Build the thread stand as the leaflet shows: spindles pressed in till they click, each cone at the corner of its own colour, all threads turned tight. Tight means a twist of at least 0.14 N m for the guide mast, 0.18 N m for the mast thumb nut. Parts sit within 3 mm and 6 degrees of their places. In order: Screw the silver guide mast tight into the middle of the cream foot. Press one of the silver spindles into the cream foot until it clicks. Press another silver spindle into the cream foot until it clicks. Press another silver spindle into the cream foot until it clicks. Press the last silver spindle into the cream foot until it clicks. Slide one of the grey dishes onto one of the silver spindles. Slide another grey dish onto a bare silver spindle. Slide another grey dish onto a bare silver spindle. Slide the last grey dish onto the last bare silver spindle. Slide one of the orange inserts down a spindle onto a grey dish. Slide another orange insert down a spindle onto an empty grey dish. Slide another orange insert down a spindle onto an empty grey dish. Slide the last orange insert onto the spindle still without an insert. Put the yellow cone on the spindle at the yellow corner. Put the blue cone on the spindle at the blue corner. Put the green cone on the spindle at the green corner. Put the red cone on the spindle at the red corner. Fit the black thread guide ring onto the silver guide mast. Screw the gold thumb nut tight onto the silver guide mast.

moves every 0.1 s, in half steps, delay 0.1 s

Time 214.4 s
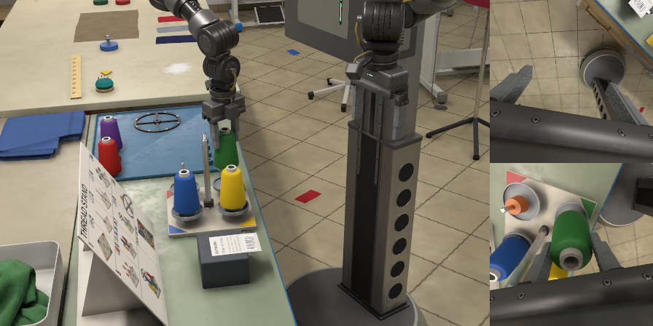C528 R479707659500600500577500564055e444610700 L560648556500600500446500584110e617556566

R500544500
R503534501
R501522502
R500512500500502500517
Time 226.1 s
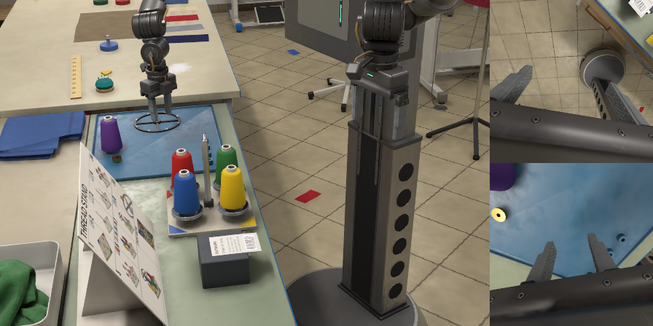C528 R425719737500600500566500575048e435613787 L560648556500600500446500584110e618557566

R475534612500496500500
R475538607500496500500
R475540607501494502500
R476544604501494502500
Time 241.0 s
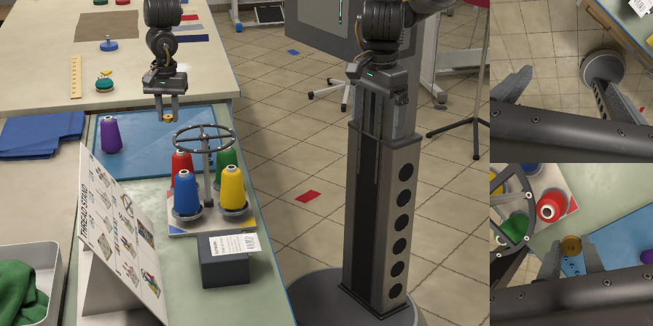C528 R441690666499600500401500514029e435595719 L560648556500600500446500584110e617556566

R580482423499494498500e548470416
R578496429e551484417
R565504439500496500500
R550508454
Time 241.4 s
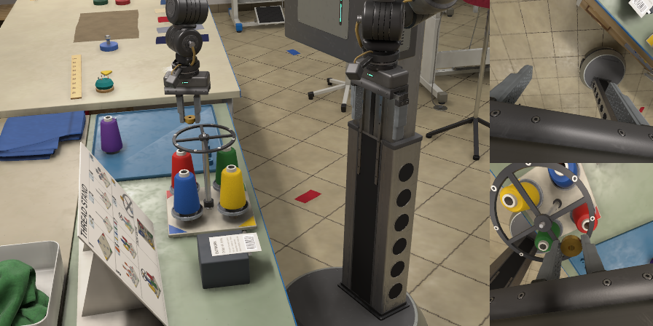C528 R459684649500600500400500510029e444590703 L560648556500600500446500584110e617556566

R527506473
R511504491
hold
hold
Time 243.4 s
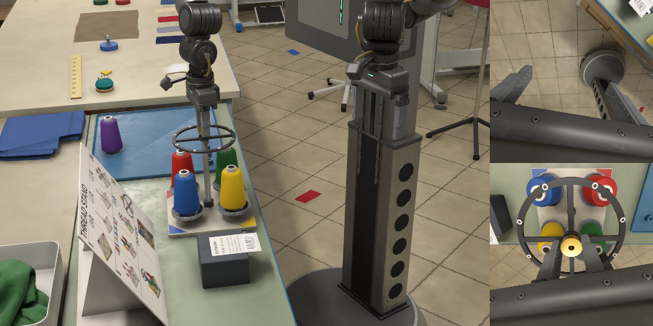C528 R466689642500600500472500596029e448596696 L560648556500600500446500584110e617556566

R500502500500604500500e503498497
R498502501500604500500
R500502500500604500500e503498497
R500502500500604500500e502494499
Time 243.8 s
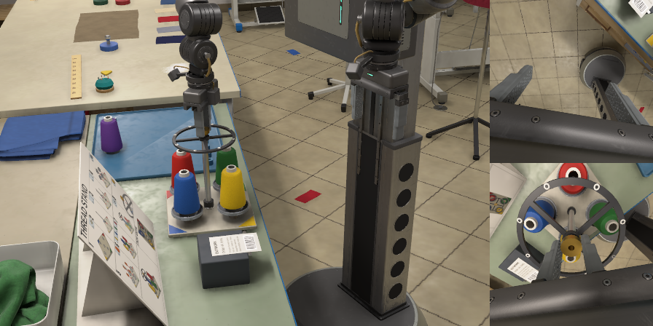C528 R466689642500600500545500589029e448596695 L560648556500600500446500584110e617556566

R500502500500604500500
R498502501500606500500e500502500
R497502499500606500500
R499502498500606500500e503496497
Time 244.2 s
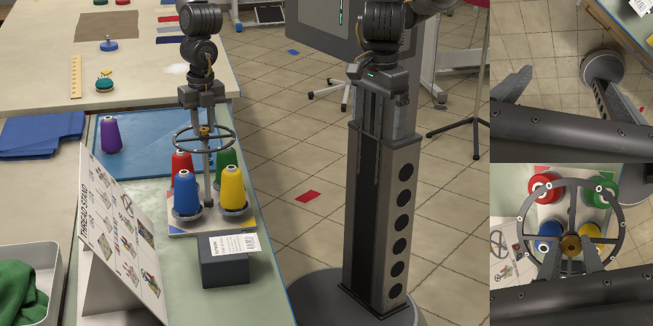C528 R466689642500600500594500535029e448596695 L560648556500600500446500584110e617556566

R498502501500606500500
R498502501500604500500e495508504
R497502499500598500500
R497502499500564500500
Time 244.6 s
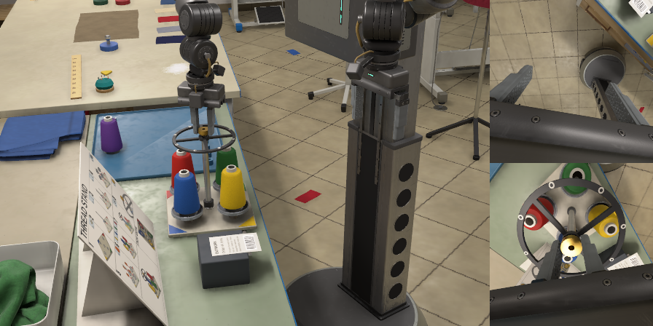C528 R466689642500600500592500462029e448597695 L560648556500600500446500584110e617556566

hold
R497502499500504500500
hold
R500500500
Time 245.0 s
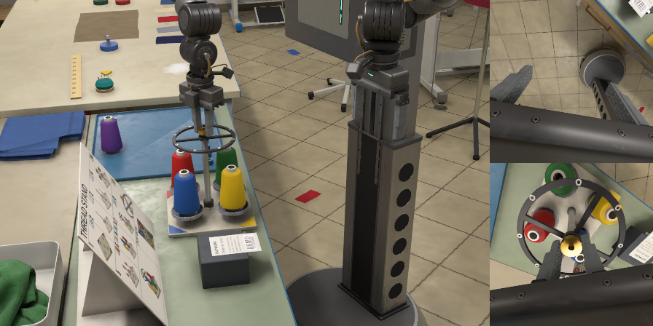C528 R466689642500600500578500437029e448599695 L560648557500600500446500584110e617556566

hold
hold
hold
hold
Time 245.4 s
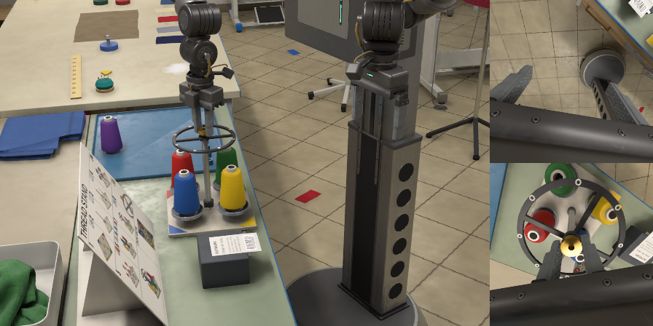C528 R466689642500600500578500437029e448599696 L560648556500600500446500584110e617556566

hold
hold
hold
R500500500500500500511
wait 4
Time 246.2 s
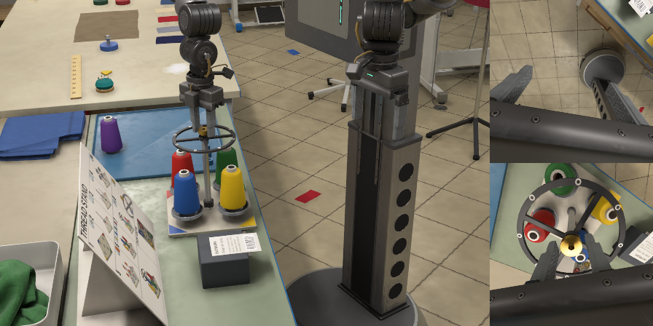C528 R466689642500600500578500437040e448599695 L560648556500600500446500584110e617556566

R500500500500472500500
R498500501500428500500
R498500501500396500500
R500502500500386500500e505474498
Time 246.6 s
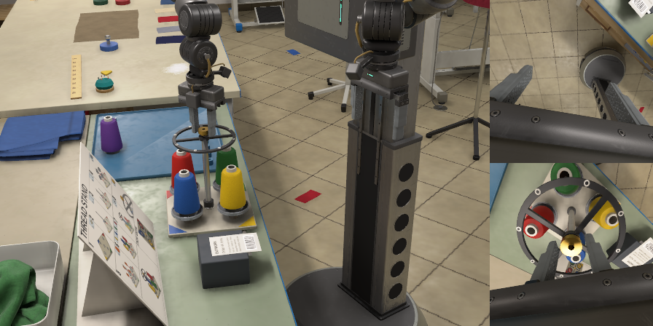C528 R466689642500600500590500456040e448598695 L560648556500600500446500584110e617556566

R500500500500386500500
R500500500500386500500e509468496
R500500500500386500500
R501500502500386500500
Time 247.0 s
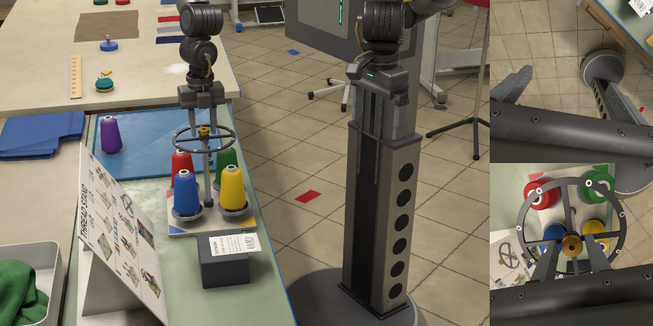C528 R466689642500600500593500536040e450592694 L560648556500600500446500584110e617556566

R500498500500386500500e513468494
R499500503500386500500
R500498500500386500500
R500500500500386500500
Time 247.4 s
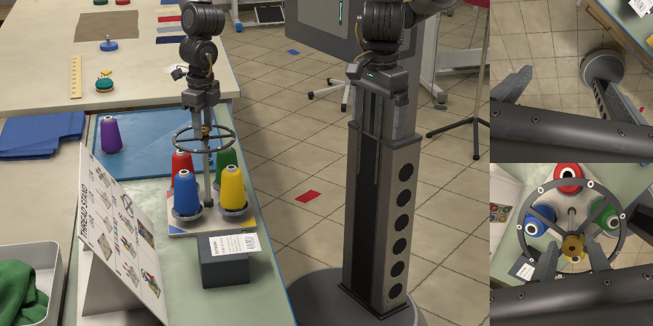C528 R466689642500600500539500592040e452586693 L560648556500600500446500584110e617556566

R500500500500386500500
R500500500500388500500e507486497
R500498500500386500500e502496499
R501500502500386500500
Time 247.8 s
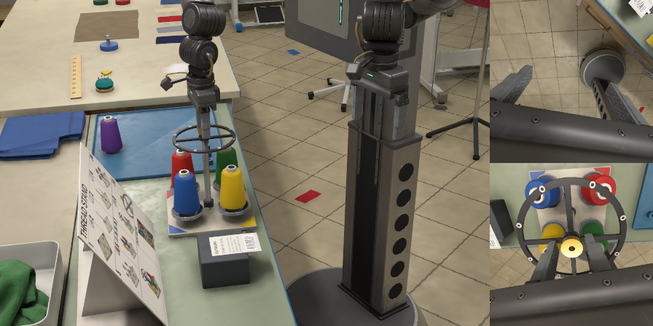C528 R466689642500600500459500591040e455582691 L560648556500600500446500584110e617556566

R501500502500386500500e502498499
R500500500500388500500e500500500
R498500501500386500500e496506502
R500500500500386500500e500500500
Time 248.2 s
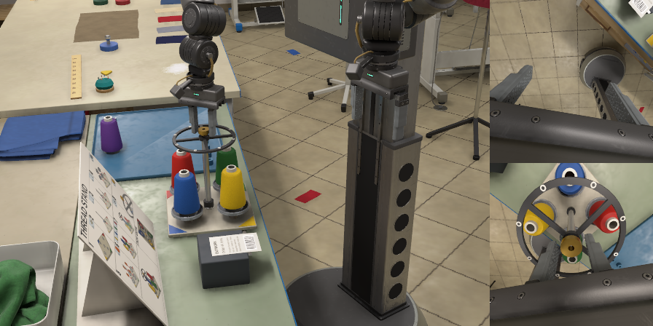C528 R466689642500600500406500534040e455582691 L560648556500600500446500584110e617556566

R500500500500386500500e498502501
R500500500500386500500
R500500500500386500500e500500500
R500498500500386500500e498504501
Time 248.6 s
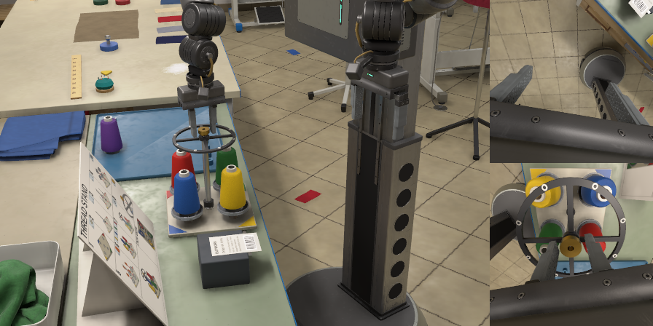C528 R466689642500600500407500463040e455582691 L560648556500600500446500584110e617556566

R500498500502386499500e498502501
R500500500502386499500e498502501
R501500502500386500500
R501500502500386500500
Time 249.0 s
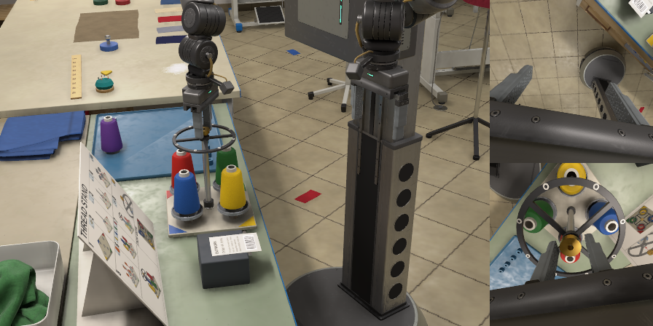C528 R466689642500600500472500404040e455582691 L560648556500600500446500584110e617556566

R500498500500414500500
R500500500500458500500
hold
R498500501500500500460
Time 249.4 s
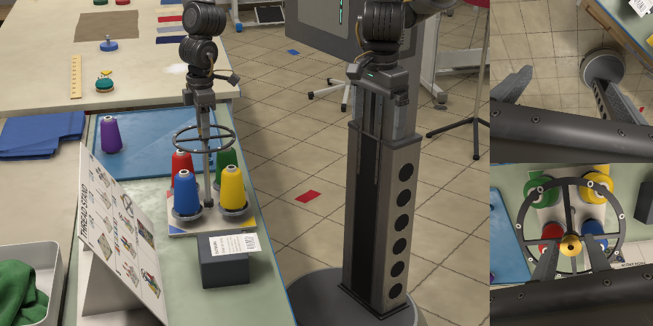C528 R466689642500600500531500405040e457579690 L560648556500600500446500584110e617556566

hold
hold
hold
hold
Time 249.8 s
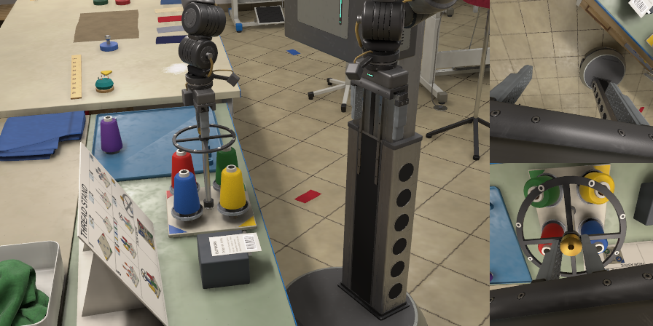C528 R466689642500600500531500405029e457579690 L560648556500600500446500584110e617556566

R501500502500530500500
R501500502500574500500
R500500500499604498500
R502500499500614500500
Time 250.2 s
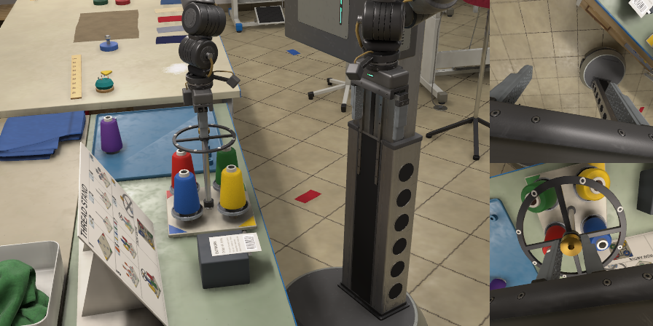C528 R466689642500600500508500400029e456581691 L560648556500600500446500584110e617556566

R502500499500614500500
R502500499500614500500
R501500497500614500500
R501500497500616500500
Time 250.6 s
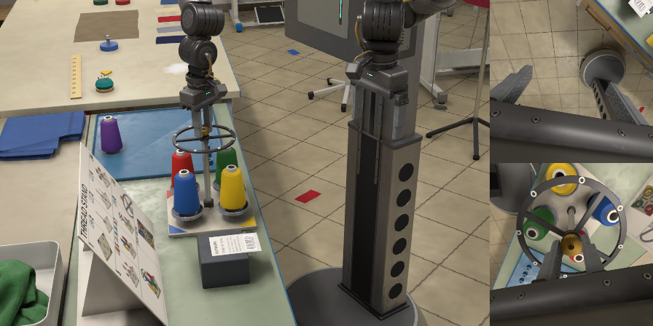C528 R466689642500600500433500426029e452587693 L560648557500600500446500584110e617556566

R501500497498616501500
R499500498498614501500
R498500496498614501500
R498500496500616500500e492522506
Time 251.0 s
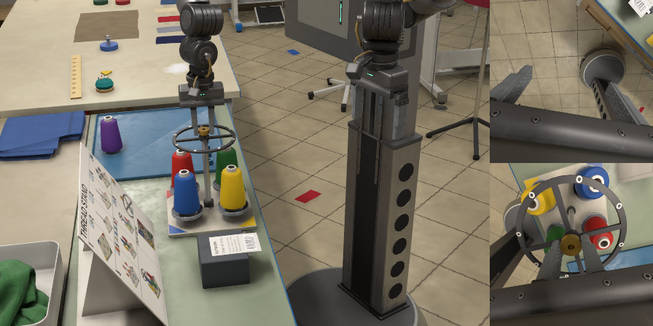C528 R466689642500600500401500488029e449593695 L560648557500600500446500584110e617556566

R498500496500616500500e500502500
R497500497498616501500
R497500497499616503500e500502500
R497500497500616500500e500500500
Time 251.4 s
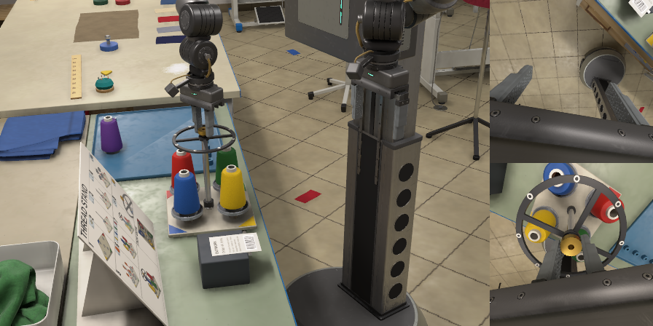C528 R466689642501600500424500564029e448596695 L560648557500600500446500584110e617556566

R497500499500616500500e503496497
R497500499500616500500e500498500
R498500501501614502500e500498500
R498500501501614502500e500500500
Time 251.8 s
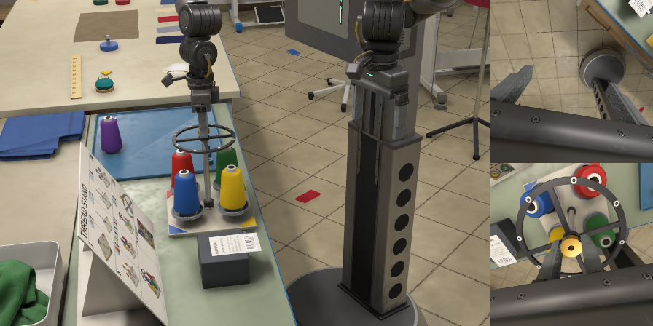C528 R466689642500600500506500600029e448596695 L560648556500600500446500584110e617556566

R498500501500616500500e500502500
R498500501500616500500e500498500
R498500501500616500500e503500497
R498500501500616500500e503498497
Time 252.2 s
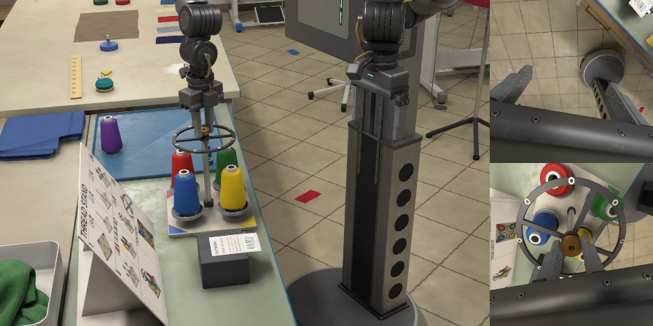C528 R466689642500600500577500564029e448596695 L560648556500600500446500584110e617556566

R498500501500616500500e500502500
R498500501500616500500e502494499
R498500501500614500500
R500500500500614500500
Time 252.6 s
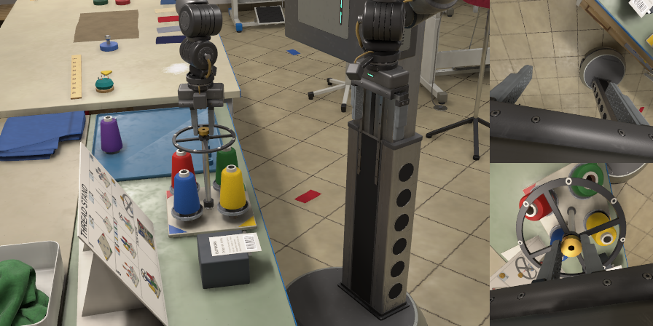C528 R466689642500600500599500487029e448596695 L560648556500600500446500584110e617556566

R498500501500588500500
R498500501500544500500
hold
hold
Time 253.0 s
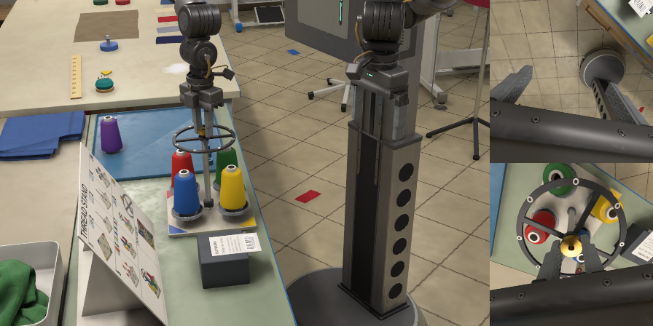C528 R466689642500600500575500434029e447599696 L560648556500600500446500584110e617556566

R498500501500500500511
hold
hold
R500500500
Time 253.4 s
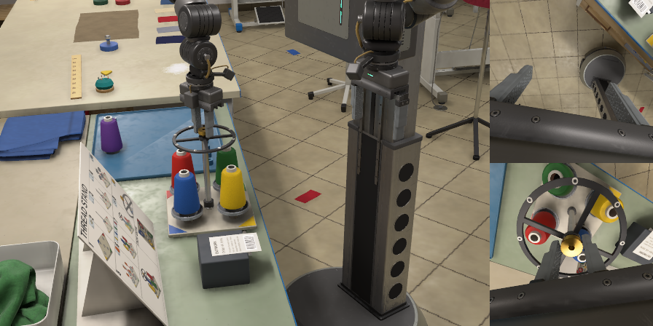C528 R466689642500600500574500433039e447600696 L560648556500600500446500584110e617556566

hold
R502500499500470500500e502486499
R502500499500426500500
R500498500500396500500
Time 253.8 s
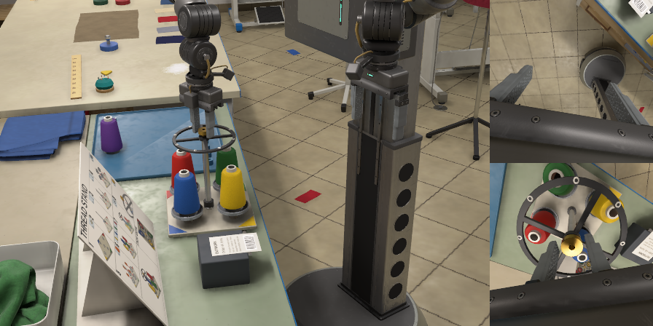C528 R466690642500600500579500438039e448599695 L560648556500600500446500584110e617556566

R500500500500386500500e508474494
R500500500500384500500
R501500502500386500500
R501498502500386500500e509472496
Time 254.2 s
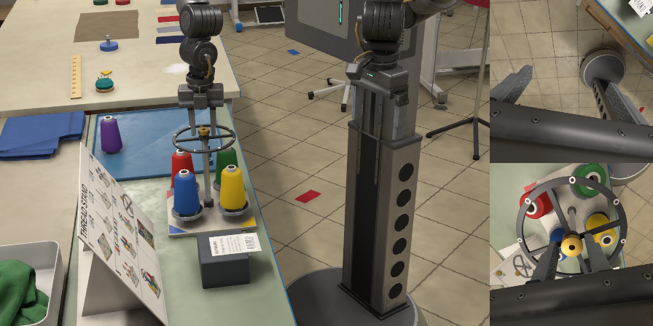C528 R466690642500600500599500512040e449593694 L560648556500600500446500584110e617556566

R500498500500384500500
R500498500500384500500e516468491
R500500500500386500500
R500500500500384500500
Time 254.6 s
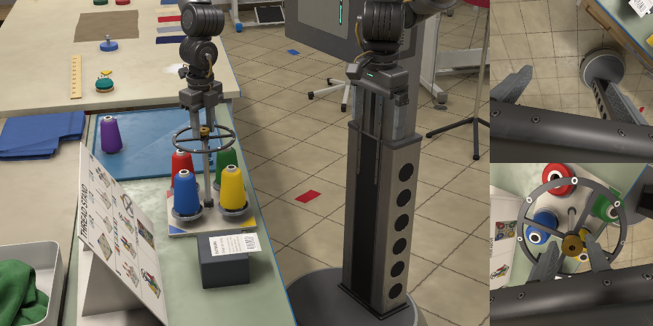C528 R466689642500600500560500580040e452588693 L560648556500600500446500584110e617556566

R501500502500386500500e518472490
R500500500500384500500e513478494
R498498501500386500500
R500500500500386500500e498502501
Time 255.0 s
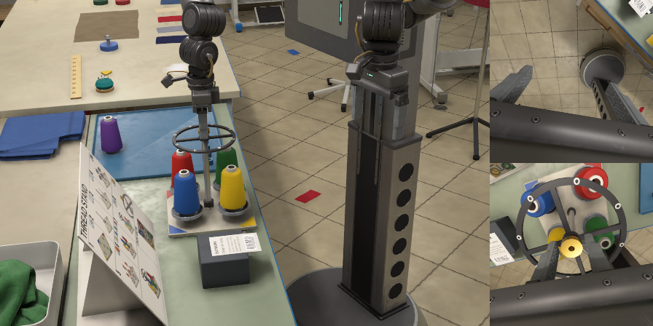C528 R466690642500600500492500600040e455582691 L560648556500600500446500584110e617556566

R500498500500386500500
R500500500500384500500e495508502
R500500500500384500500e496506502
R499500503500384500500e497500503
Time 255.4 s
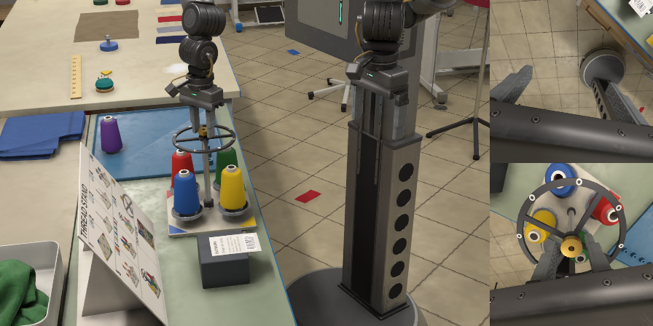C528 R466689642500600500416500554040e455582691 L560648556500600500446500584110e617556566

R499500503500386500500e502496499
R500500500500386500500e502498499
R502500499500386500500e498504501
R500500500500384500500
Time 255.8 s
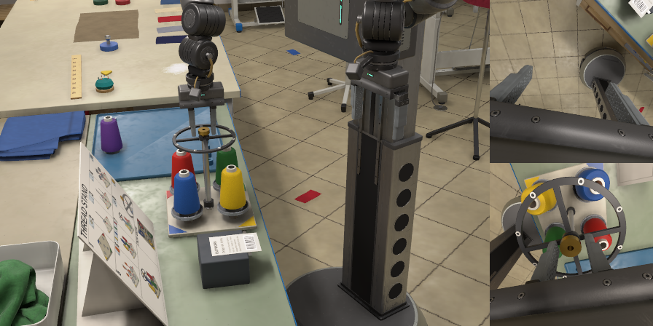C528 R466689642500600500403500475040e455582691 L560648556500600500446500584110e617556566

R500500500500386500500e498502501
R500500500500384500500e496504502
R501500502500384500500e498502501
R500500500500384500500
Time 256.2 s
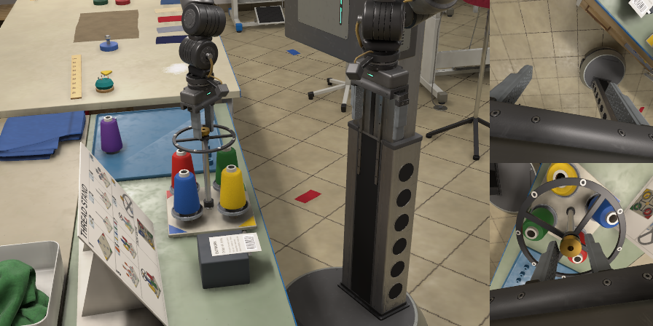C528 R466689642500600500452500412040e455583691 L560648556500600500446500584110e617556566

R500498500500386500500
R500498500500412500500
R501498502500456500500
R501500502
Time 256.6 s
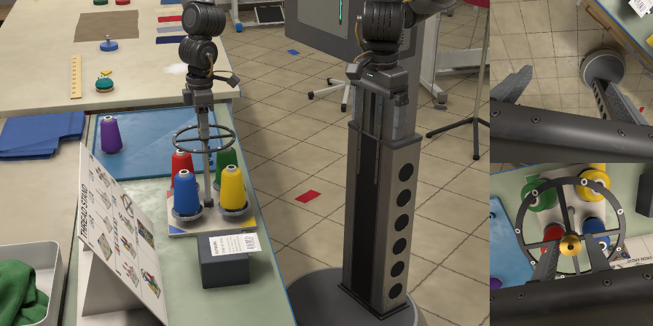C528 R466689642500600500526500403039e457579690 L560648556500600500446500584110e617556566

R498500501500500500461
hold
hold
hold
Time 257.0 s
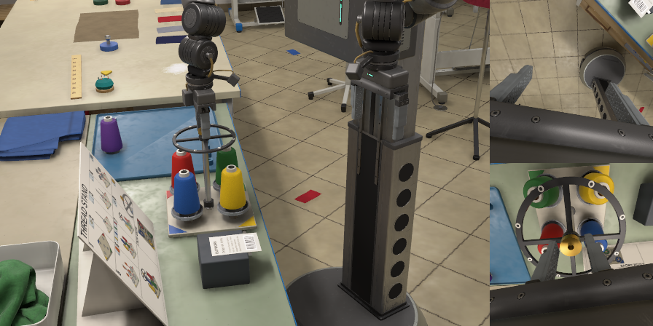C528 R466689642500600500531500405034e457579690 L560648556500600500446500584110e617556566

hold
R501500502500530500500
R501500502500574500500
R500500500500604500500
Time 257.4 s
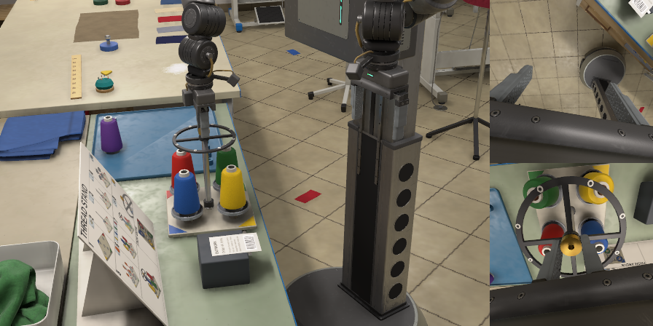C528 R466689642500600500524500403029e457580690 L560648556500600500446500584110e617556566

R500500500502612499500
R500500500500614500500
R502500499500616500500
R501500497500616500500
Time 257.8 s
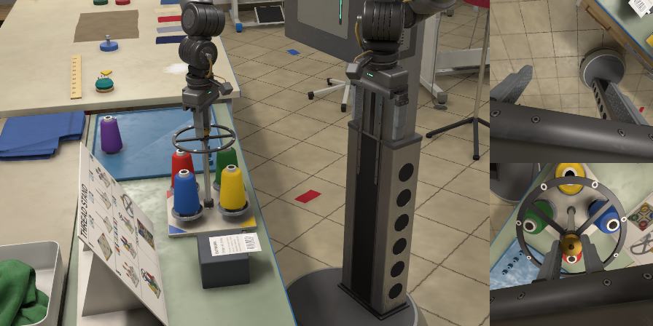C528 R466689642500600500459500409029e453585692 L560648556500600500446500584110e617556566

R501500497500616500500
R499500498497614499500
R499500498497616499500e487524510
R499500498500614500500
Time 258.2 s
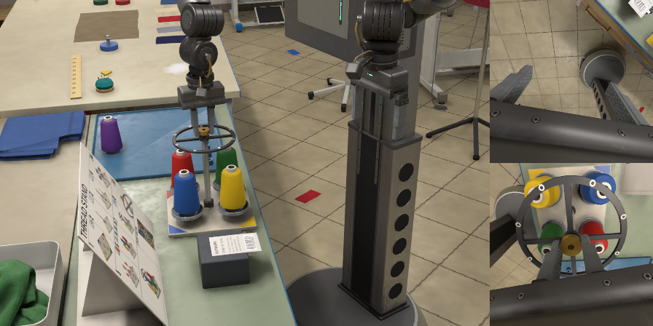C528 R466689642500600500402500478029e450591694 L560648557500600500446500584110e617556566

R499500498500614500500
R498500496500616500500e495522502
R497500497500616500500e498506501
R497500497498616501500
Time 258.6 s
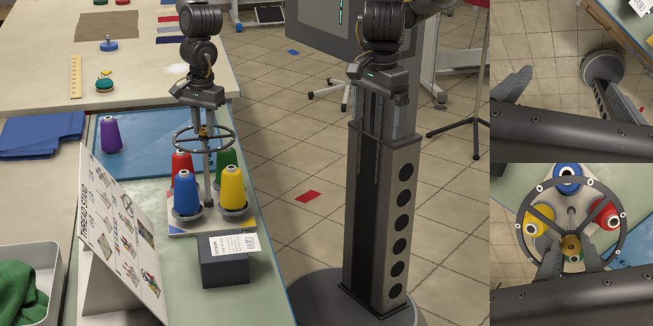C528 R466689642500600500418500557028e448596695 L560648556500600500446500584110e617556566

R497500497498616501500e500500500
R497500497500616500500
R497500499500614500500e502492499
R496500500500616500500
